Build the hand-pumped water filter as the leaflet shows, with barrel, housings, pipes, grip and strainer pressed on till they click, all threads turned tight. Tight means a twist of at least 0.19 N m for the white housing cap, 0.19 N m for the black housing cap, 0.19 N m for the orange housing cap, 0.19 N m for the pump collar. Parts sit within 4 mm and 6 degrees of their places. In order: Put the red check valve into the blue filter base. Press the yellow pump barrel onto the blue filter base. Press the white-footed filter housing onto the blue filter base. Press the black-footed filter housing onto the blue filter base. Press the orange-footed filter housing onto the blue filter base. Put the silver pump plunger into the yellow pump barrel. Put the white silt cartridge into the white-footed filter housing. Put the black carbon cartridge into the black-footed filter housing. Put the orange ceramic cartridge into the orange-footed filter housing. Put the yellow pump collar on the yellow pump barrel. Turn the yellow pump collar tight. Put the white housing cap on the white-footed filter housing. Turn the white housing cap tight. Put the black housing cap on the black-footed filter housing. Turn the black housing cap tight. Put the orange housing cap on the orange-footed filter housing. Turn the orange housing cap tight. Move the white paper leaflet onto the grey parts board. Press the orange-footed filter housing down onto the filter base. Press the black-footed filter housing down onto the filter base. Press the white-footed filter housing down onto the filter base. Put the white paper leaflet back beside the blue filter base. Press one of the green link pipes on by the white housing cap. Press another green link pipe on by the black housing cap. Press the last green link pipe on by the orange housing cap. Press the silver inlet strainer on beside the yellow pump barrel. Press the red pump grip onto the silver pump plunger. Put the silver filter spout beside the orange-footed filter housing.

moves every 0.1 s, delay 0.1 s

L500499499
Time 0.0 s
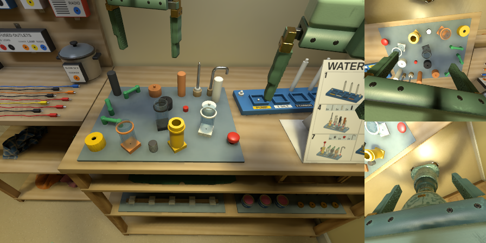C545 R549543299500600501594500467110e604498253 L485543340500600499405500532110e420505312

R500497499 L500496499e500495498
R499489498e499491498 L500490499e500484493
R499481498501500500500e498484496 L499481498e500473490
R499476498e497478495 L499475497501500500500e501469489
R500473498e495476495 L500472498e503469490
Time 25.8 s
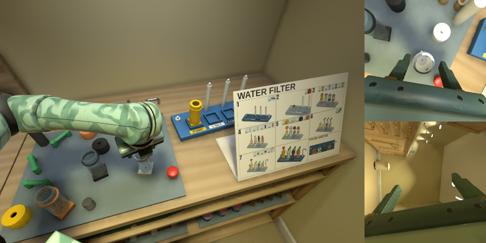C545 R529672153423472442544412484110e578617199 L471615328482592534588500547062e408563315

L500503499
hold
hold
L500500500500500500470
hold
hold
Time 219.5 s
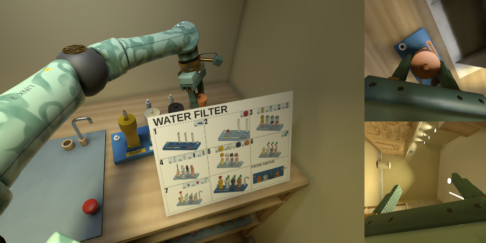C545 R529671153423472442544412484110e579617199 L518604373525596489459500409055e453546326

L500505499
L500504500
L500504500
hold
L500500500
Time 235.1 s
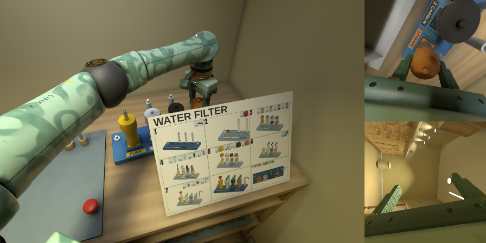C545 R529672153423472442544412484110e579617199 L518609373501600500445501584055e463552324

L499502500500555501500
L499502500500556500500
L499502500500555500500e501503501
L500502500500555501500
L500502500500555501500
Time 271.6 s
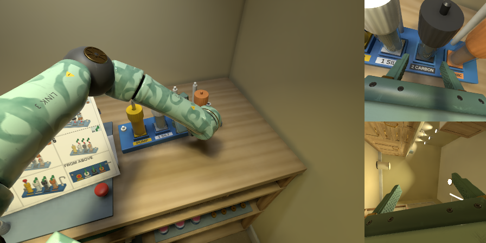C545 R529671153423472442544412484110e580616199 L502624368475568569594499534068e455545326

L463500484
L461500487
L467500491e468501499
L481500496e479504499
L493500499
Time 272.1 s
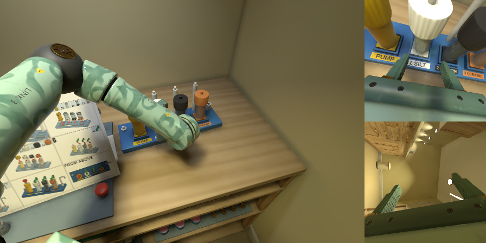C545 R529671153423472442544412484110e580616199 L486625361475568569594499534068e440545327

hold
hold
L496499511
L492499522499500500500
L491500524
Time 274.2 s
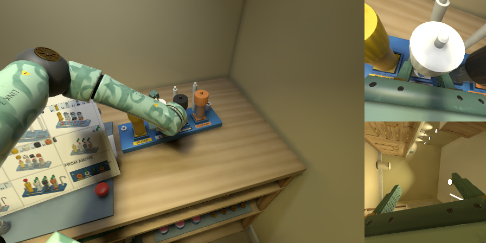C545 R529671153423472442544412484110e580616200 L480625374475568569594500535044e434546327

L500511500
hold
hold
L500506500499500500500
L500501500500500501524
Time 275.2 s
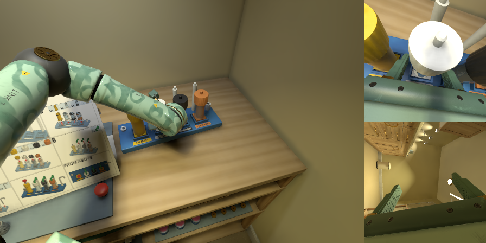C545 R529671153423472442544412484110e580616199 L480624373474568569594500535068e434546326

L504497489
L503481491
L502463496
L501449499e491467498
L501444500499502499500
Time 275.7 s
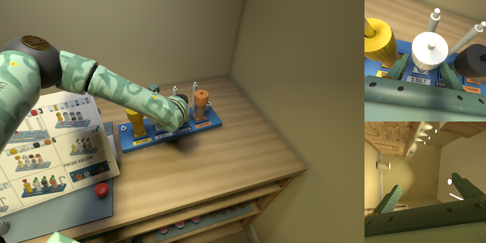C545 R529671153423472442544412484110e580616199 L481613370474568569594500535068e433541326

L508448499496514495500
L515456497491528490500
L518465495488536489500
L519472493486540489468
L520474491484540490500
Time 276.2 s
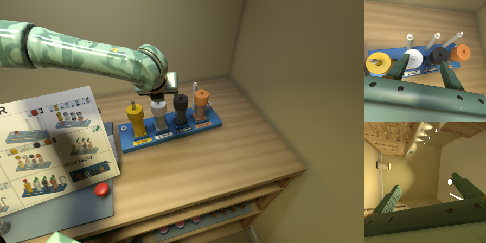C545 R529671153423472442544412484110e580616199 L488589368513579560599489493068e414529320

L519473490484540492500
L518472490483541494500
L516472489482541496500
L515473488482539498500
L514473487482538500500e543504519
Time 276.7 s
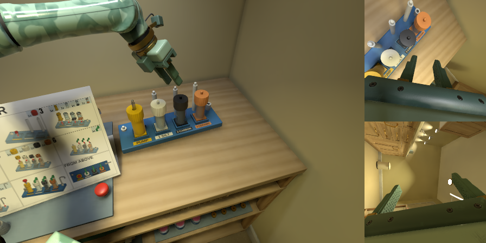C545 R529671153423472442544412484110e580616199 L498574362550587506567466434036e408529317

L510477489486532501500e544508518
L506485492490523502500e539507513
L502492495494513502500e523504506
hold
hold
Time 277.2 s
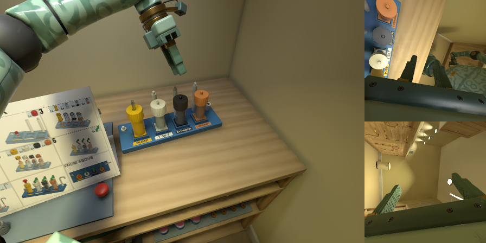C545 R529671153423472442544412485110e580616199 L501565358542585468534452419036e428532325

hold
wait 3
L500501500
hold
hold
hold
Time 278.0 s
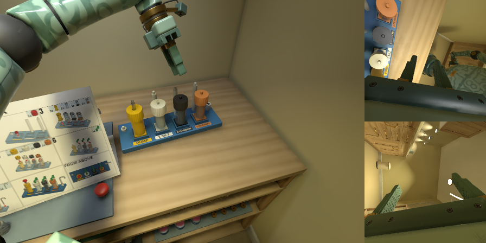C545 R529671153423472442544412484110e580616199 L501566358542585468535452419036e428532325

B500501500
B498503500
B495507500
L499499499 B493511500
B491515500
B489519500
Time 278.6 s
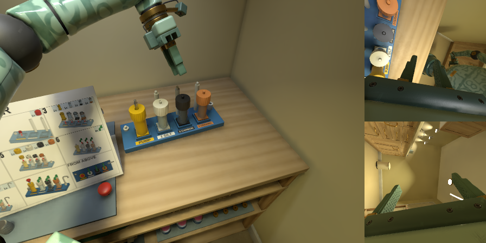C545 R529671153423472442544412484110e580616199 L501566358542585468535452419036e428532325

B487522500
B485526500
B482529500
B481531500
B480534500
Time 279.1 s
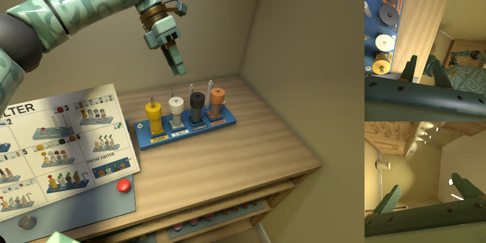C545 R529671153423472442544412485110e580616199 L501566358542585468535452419036e428532324

B478536500
B476538500
B476540500
B476541500
B475541500
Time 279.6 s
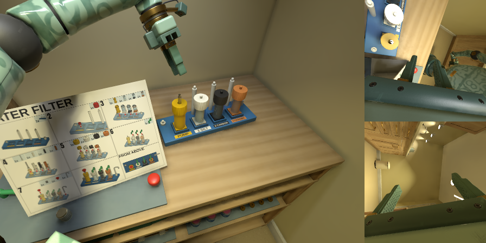C545 R529671153423472442544412484110e577616199 L501566358542585468535452419036e425532324

B475542500
B475542500
B474542500
B475541500
B476541500
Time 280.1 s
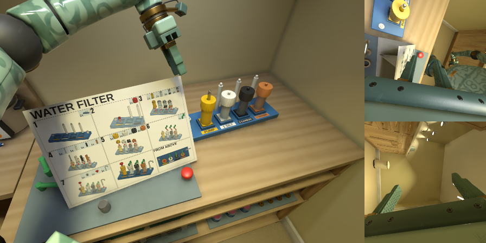C545 R529671153423472442544412485110e580616199 L501566358542585468535452419036e428532325

B476539500
B477537500
B479535501
B481532500
B482529500
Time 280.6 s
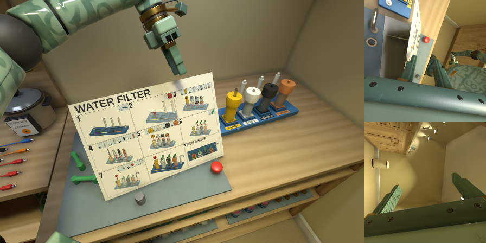C545 R529671153423472442544412484110e578616199 L501566358542585468535452419036e426532324

B484527500
B486524500
B488520500
B490516500
B493512500
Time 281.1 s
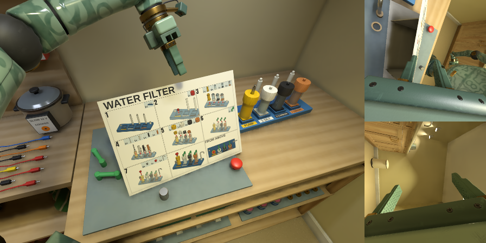C545 R529671153423472442544412484110e580616199 L501566358542585468535452419036e428532325

B495509500
B497505500
hold
hold
hold
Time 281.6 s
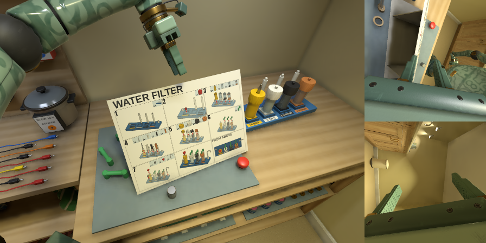C545 R529671153423472442544412484110e580616199 L501566358542585468535452419036e428532325

hold
hold
L492503496
L484507493e482513497
L479508493e480518496
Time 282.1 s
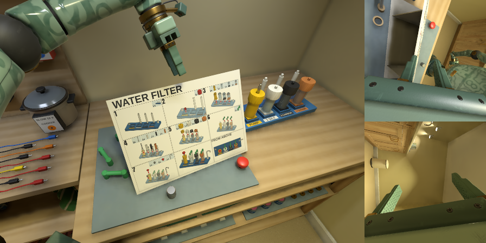C545 R529671153423472442544412484110e580616199 L500566357542585468535452419036e426532324

L478508493e480516495
L482507493e483514495
L488505495e490512497
L493503497
hold
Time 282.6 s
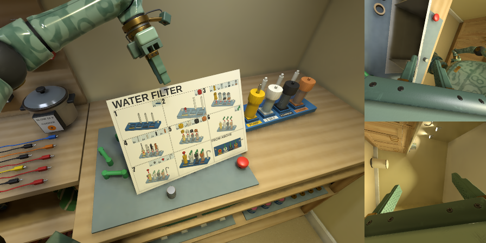C545 R529671153423472442544412484110e580616199 L490570354542585468535452419036e417541322

hold
hold
L500499500
hold
L500499500
L500499500
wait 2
L497507502
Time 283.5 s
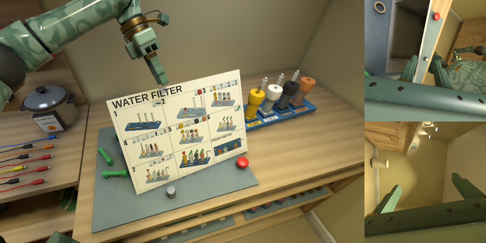C545 R529671153423472442544412484110e580616199 L490570354542585468535452419036e416541322

L496516504501500500500
L502520500
L508521494
L508518493
L506512495
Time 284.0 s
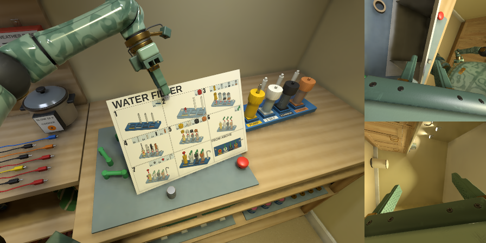C545 R529671153423472442544412484110e580616199 L491580353542585468535453419036e416546321

L503506497
hold
hold
L500499500500500500464
hold
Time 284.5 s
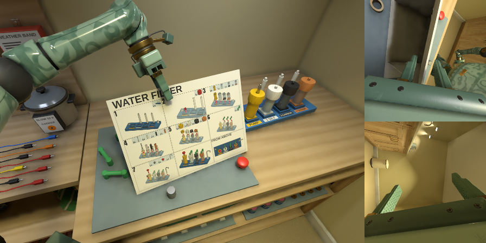C545 R529671153423472442544412484110e580616199 L492582352542585468535453419036e416548321

hold
hold
hold
hold
L500501500503500501500
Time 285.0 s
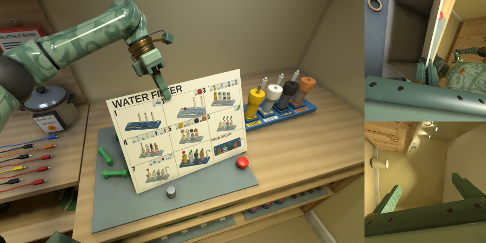C545 R529671153423472442544412484110e580616199 L492582352543584467534451420003e416548321

hold
hold
L501488499
L504475494
L514468480501502500500
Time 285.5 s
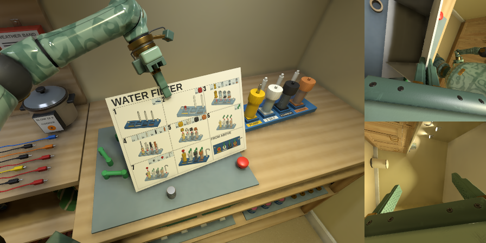C545 R529671153423472442544412485110e580616199 L493578351541586469535453419003e416547321

L526471468499503498500
L538482465499504498500
L544494469499504499500e525496508
L541499478499504499500e528497508
L532499488499503499500e525499506
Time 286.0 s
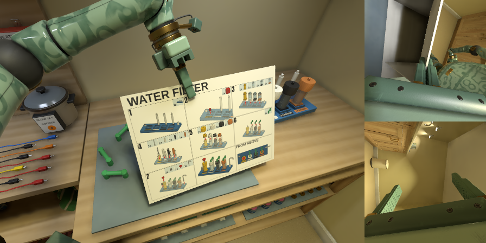C545 R529671153423472442544412484110e580616199 L512569335539585466530453417003e426541325

L517498495
L504499499
hold
hold
hold
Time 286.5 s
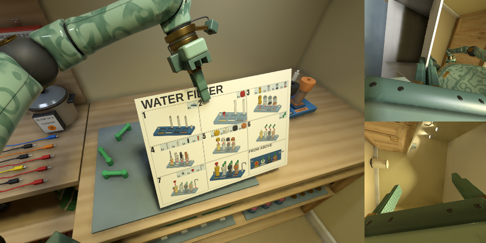C545 R529671153423472442544412484110e580616199 L517569334539585465529452417003e430541326

B502497500
B505493500
B509488500
B513483500
L502499500 B516478500
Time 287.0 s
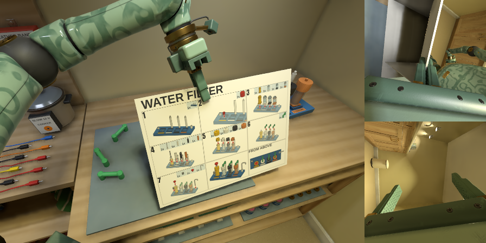C545 R529671153423472442544412484110e580616199 L517569334539585465529452417003e430541326

B519474500
B522470500
B525466500
B527462499
B529459499
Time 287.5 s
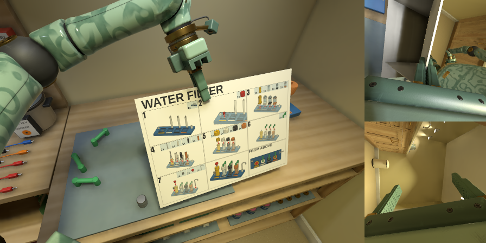C545 R529671153423472442544412484110e578616198 L517569334539585465529452417003e428541325

B530458500
B532456500
B533455500
B533455500
B533454500
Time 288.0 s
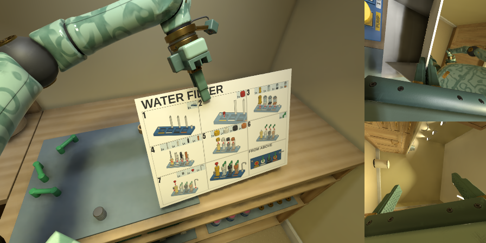C545 R529671153423472442544412485110e580616199 L517569334539585465529452417003e430541326

B532455500
B531457499
B531458499
B530460500
B527463500
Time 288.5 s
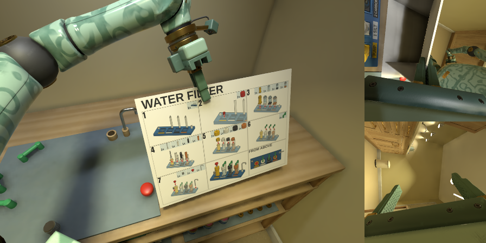C545 R529671153423472442544412484110e577616198 L517569334539585465529453417003e428541325

B524466500
B522470500
B519474500
B516478500
B512483500
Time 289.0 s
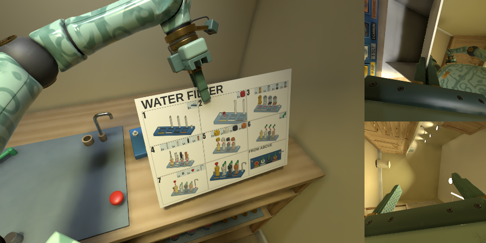C545 R529671153423472442544412485110e578616198 L517569334539585465529452417003e428541325

B508488500
B505493500
hold
hold
hold
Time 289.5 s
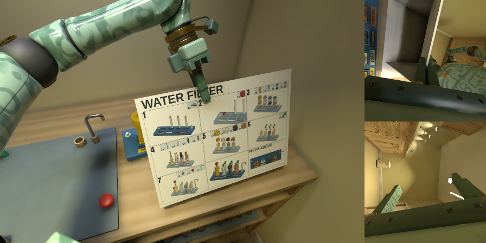C545 R529671153423472442544412485110e580616199 L517569334539585465529452417003e430541326

hold
hold
hold
hold
L511506505500501499500
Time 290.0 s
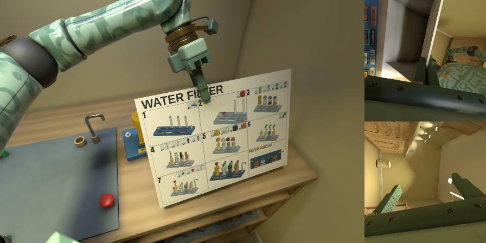C545 R529671153423472442544412484110e580616199 L517569334539585465529452417003e430541326

L523513510499502499500
L531518513499502500500
L532519514500502500500
L525518511500502499500
L516514507
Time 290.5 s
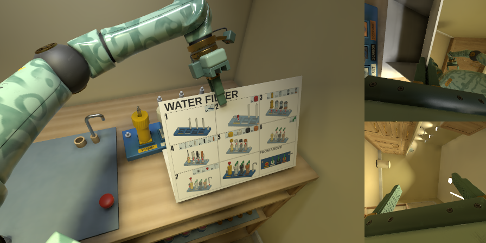C545 R529671153423472442544412485110e580616199 L530578340538585463525452416003e444545327

L507508503
hold
hold
L500498499
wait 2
L501502497499501499500
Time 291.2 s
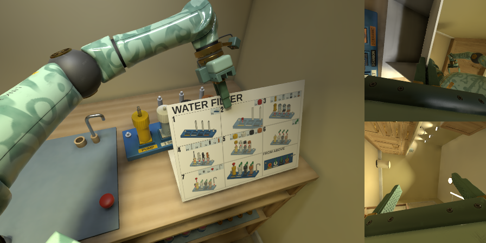C545 R529671153423472442544412484110e580616199 L533581341538585463525452416003e449547327

L502506494
L502507495
L500505498499500500500
L500503500
hold
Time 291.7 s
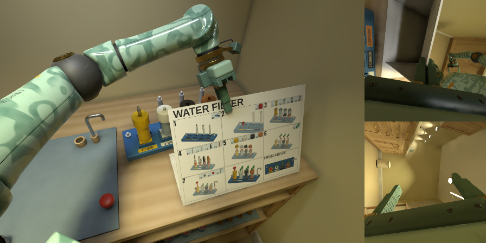C545 R529671153423472442544412484110e580616199 L534583339538584462524451416003e449549327

hold
hold
L500499500500500499500
hold
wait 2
L500499499500500500533
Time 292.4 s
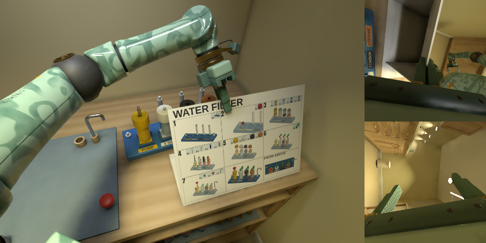C545 R529671153423472442544412484110e580616199 L534584340538584461524450417003e449549326

hold
hold
L500500500
L499498501501500500500
L496492503501500501500
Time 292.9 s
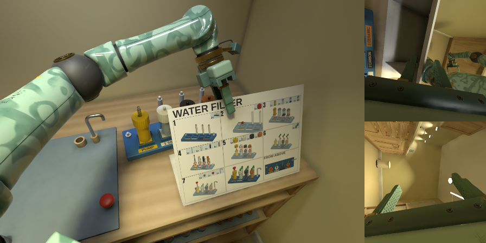C545 R529671153423472442544412484110e580616199 L534584340538584461524450417036e450549326

L492484506
L489477510
L486474513501498500500
L484474514501494500500
L478482519501488500493
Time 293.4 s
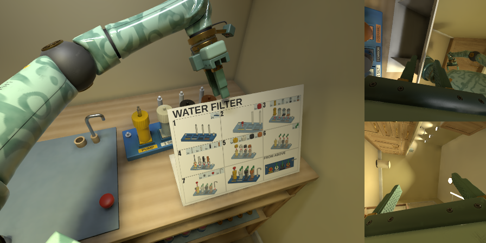C545 R529671153423472442544412484110e580616199 L527572346539585464528452417036e446542327

L466498529502479500500
L457511536503473500500e451506495
L452515537503471500500e450507492
L451516535503471500500e453508489
L450516534503470501500
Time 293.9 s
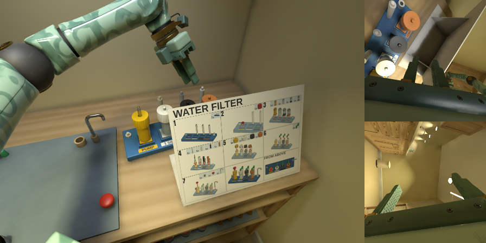C545 R529671153423472442544412484110e580616199 L504576364551586491565455438029e422544324

L448516532503469501500
L445515530503468501500
L444515527503467502500
L443515524503467503500
L441516521502467503500e471496481
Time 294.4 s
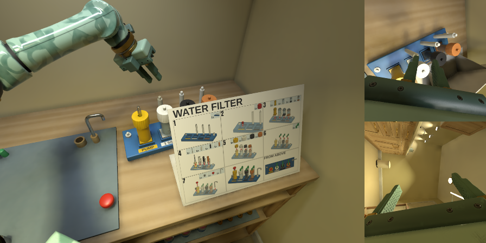C545 R529671153423472442544412484110e580616199 L474585381542587525591460486029e402547314

L439515519502465503500e475496482
L438514515502465504500
L437515510501464504500
L437516506501464504500
L436516502500464504500
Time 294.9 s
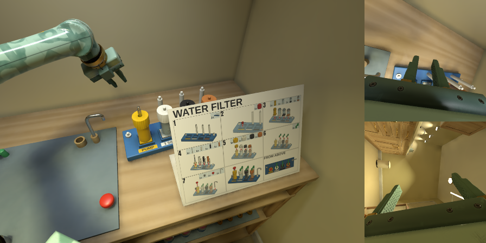C545 R529671153423472442544412484110e580616199 L443593388515588545585465540029e391546306

L435515497500463504500
L436515493500463504500
L437515488499464504500
L438516484498464504500
L439515480497464503500
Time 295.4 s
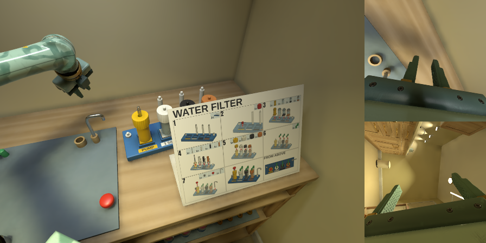C545 R529671153423472442544412484110e580616199 L407602385477588541541470586029e385547299

L440515476497464503500
L443515473497465503500
L446515470497467502500
L446515467497467501500
L449515465497468501500
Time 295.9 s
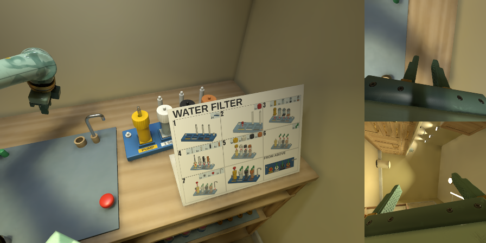C545 R529671153423472442544412484110e580616199 L375610371454588512479476595029e382548295

L451515463497469501500
L452515461497469501500
L454515459497470500500
L457515458497471500500
L462514462497474499500e502501501
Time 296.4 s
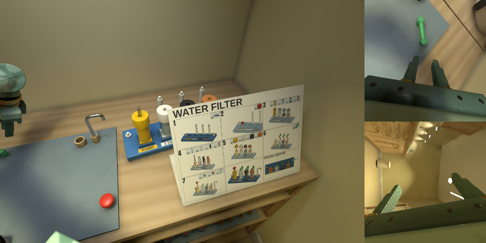C545 R529671153423472442544412484110e580616199 L348619349456587479429480568029e380549292

L469513468498479499500e503503504
L479513478499486500500
L488516487499492500500
L494514494500496500500
L499507498
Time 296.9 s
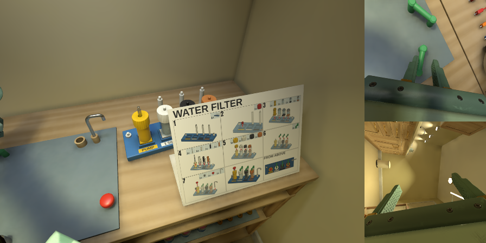C545 R529671153423472442544412485110e579617199 L335629336465587465412483544029e382553294

L500501499
hold
hold
hold
L504508502
L506516504
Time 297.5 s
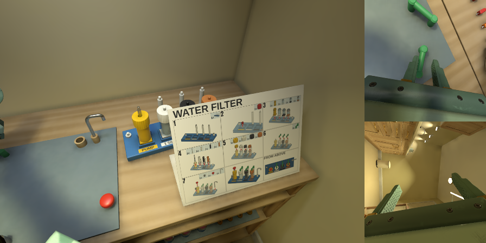C545 R529671153423472442544412484110e579617199 L335629336465587465412483544029e382553294

L502517502
L497514498
L496509496
L498505497
L499502498
